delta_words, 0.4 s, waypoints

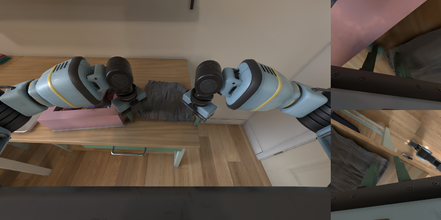R 113 390 253, -1 100 1, 63 1 -78, 36. L -126 390 272, 1 100 0, 71 -1 70, 36. Base. Head 0 52. Camera 403, 0 79 62, 100 0 0

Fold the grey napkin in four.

R down 3 tipaway 0 close 3 L down 2 tipaway 0 close 2 B500500500 E500500
